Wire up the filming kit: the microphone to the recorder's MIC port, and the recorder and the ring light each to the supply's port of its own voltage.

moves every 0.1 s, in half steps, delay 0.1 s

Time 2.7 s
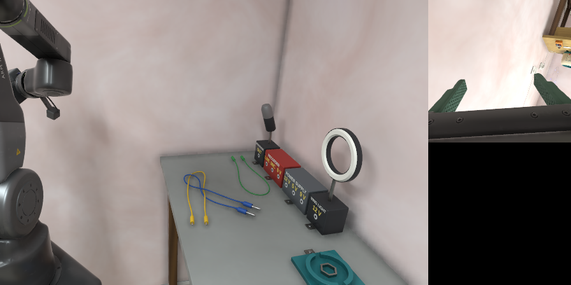C523 R356559458413528540471537412110e410473371

hold
R510502499500500496500
R527504497499500492500
R553510497496500481500
R583516496496500469500
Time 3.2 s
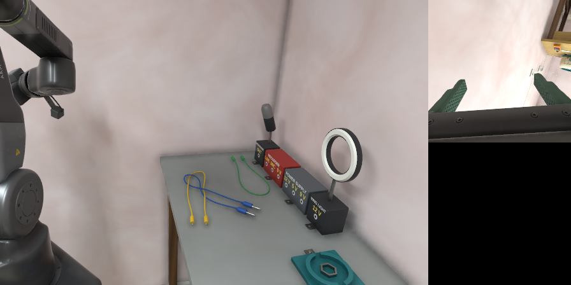C523 R363561458415535539474538411110e410473368

R607520495495500461500
R622524493494500455500
R628524494494502453500
R628524494494502453500
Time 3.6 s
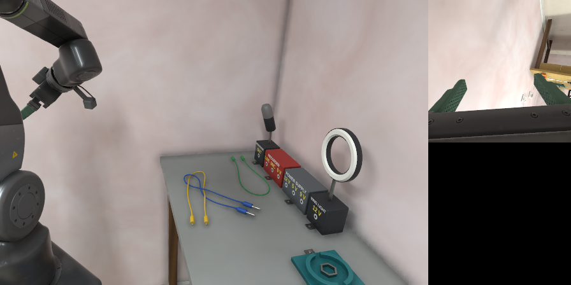C523 R388566456430561537487540409110e410473361

R630522494492500453500
R632522494492500451500
R632522494494502451500
R632522492494502451500
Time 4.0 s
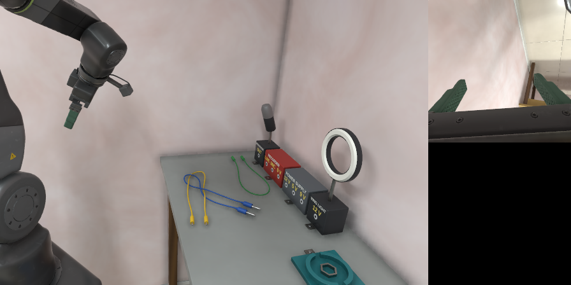C523 R417570454457584533500537407110e409473361

R632520492492500451500
R634518495492500453500
R634518495494500453500
R634516493494500451500
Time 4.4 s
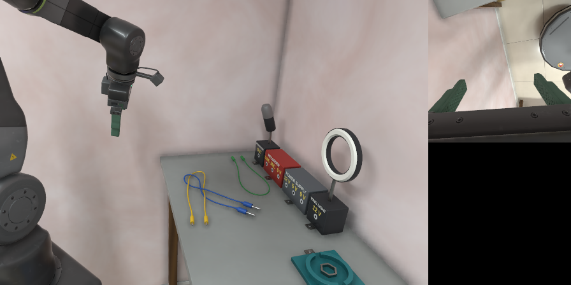C523 R446574452488595528512529405110e411473366

R632516492492502451500
R632514494492502451500
R634514495494500451500
R634512493494500451500
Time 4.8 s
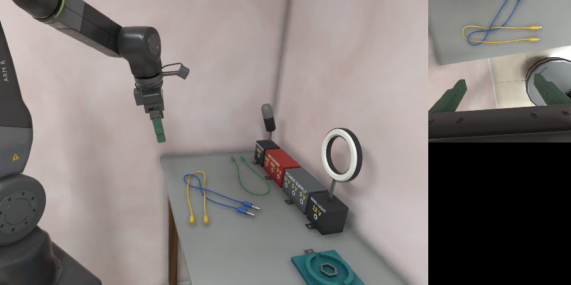C523 R475578450523595522520517404110e415474374

R630510492494500453500
R626508494494500453500
R608508493495500459500
R583506496496500467500
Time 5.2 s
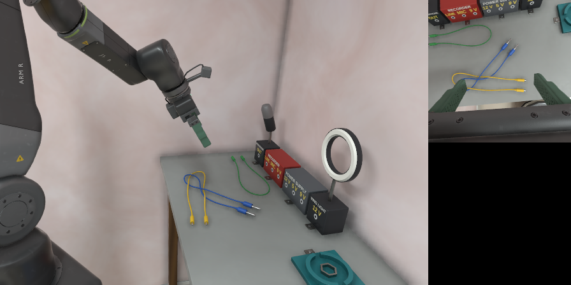C523 R502580448553583517523505403110e423476384

R557504497497500477500
R534502498498500486500
R516500498499500492500
hold
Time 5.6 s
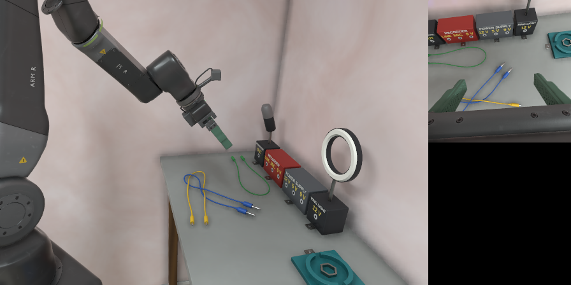C523 R511580447562577515524500403110e427477388

R500500498
hold
hold
B503504500
B511513500
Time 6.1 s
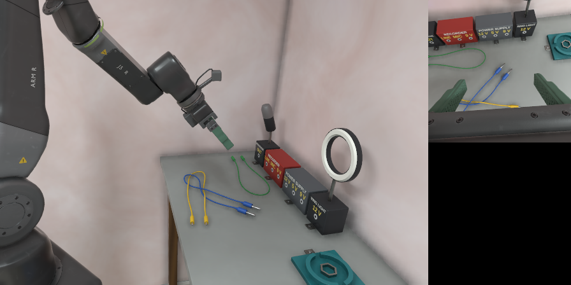C523 R511580448562577515524500403110e427477388

B521524500
B529534500
B533540500
B533540501
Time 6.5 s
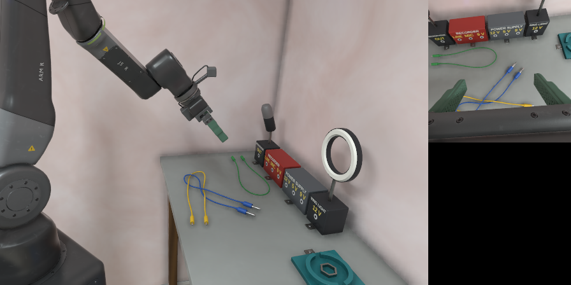C523 R507580465562577515524500403110e423477406

B530536501
B523527500
B514516500
hold
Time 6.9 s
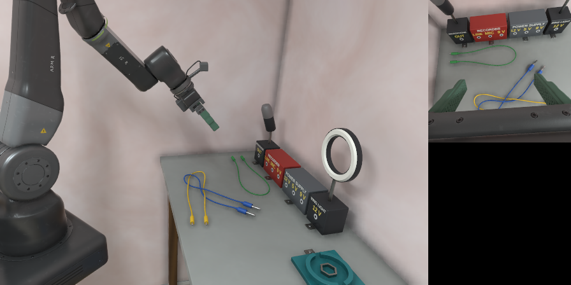C523 R502581482563577515524499403110e419477422

hold
hold
hold
hold
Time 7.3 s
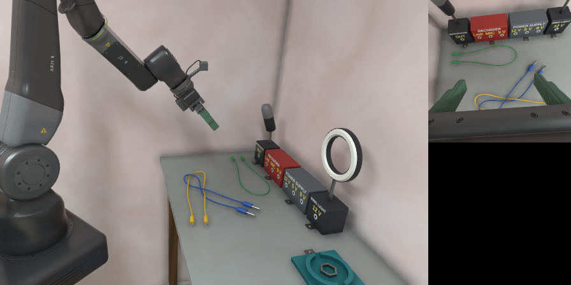C523 R503580481562577515524500403110e419477421

hold
hold
hold
R498504498
R498514500e500516500
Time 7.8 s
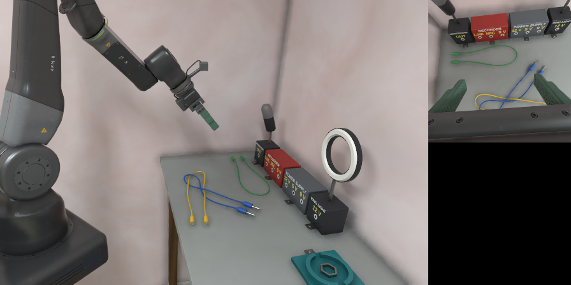C523 R503581481562577515524500403110e419477422

R500528500e498532498
R500540498e500542500
R500546498e504542502
R498550500e505542505
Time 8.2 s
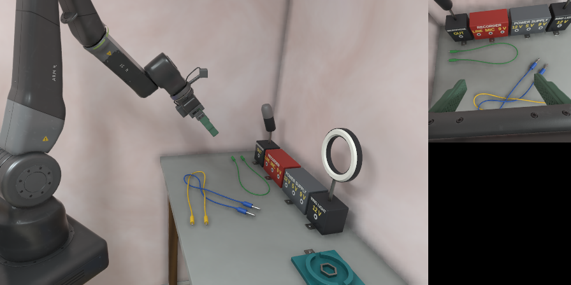C523 R503588481562577515524500403110e419485422

R498544500e502542502
R498538498e500540498
R500536498e500540500
R500538498e500540500
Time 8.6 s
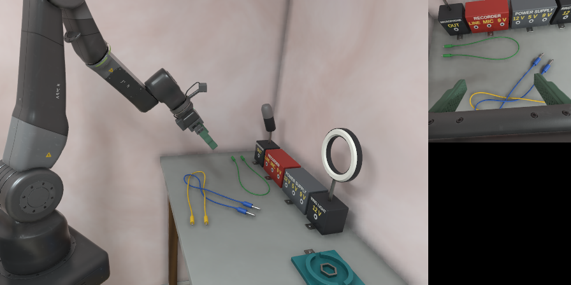C523 R503598481562577515524500403110e420495423

R498540500e500540500
R498538500e500540500
R498536498e498540500
R500536498e498540498
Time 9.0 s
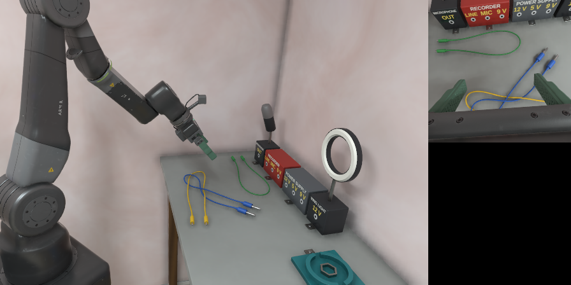C523 R503607481562577515524500403110e420504423

R500538500e500540500
R500540500e500540500
R498536500e498540498
R498526498e493538493
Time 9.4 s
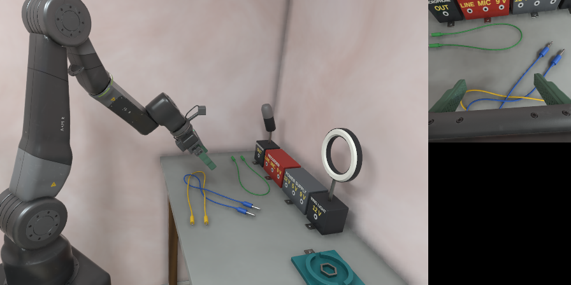C523 R503616481562577515524500403110e420513422

R498512498e495522493
hold
hold
R500502500
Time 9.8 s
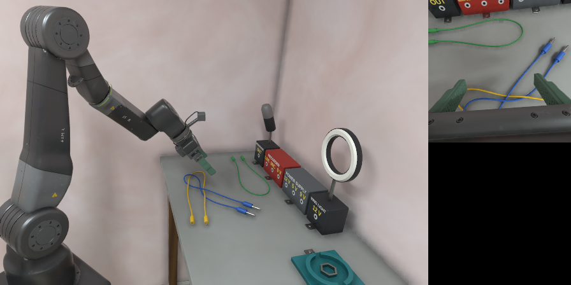C523 R503618481563577515524500403110e419515421

hold
hold
R507496511500496500460
R517494528500490500460
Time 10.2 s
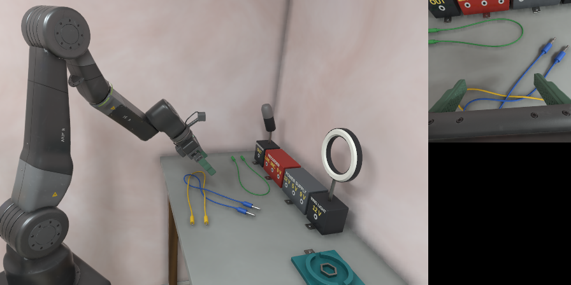C523 R503618482562577515524500403110e419516422

R534492553500478500460
R547488572500466498500
R551490577502462498460
R549494573502462498460
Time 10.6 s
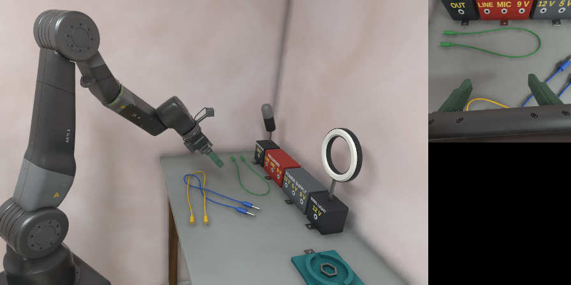C523 R512617495558576527543500410071e425519429

R544496566500464498466
R539498559500466498500
R535500555500468500500
R534502553500468500500
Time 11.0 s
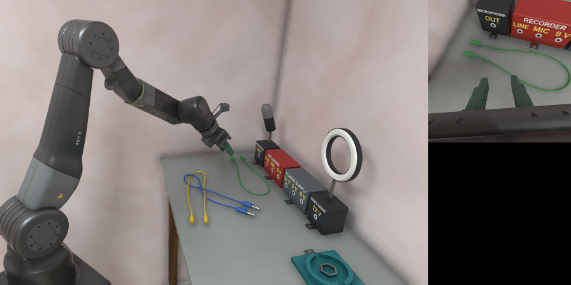C523 R522616509550576542565500424036e433523436

R535506557500464498500
R539510561502460498500
R540518569502454500500
R539524571502450500500
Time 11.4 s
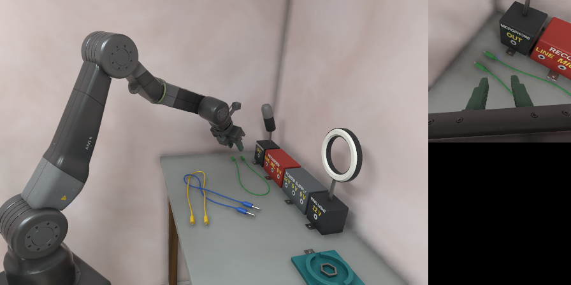C523 R531619523536575555584500445036e445532443

R532532563502456498500
R524534547502466498500
R513528528502478500500
R504522513500490500500
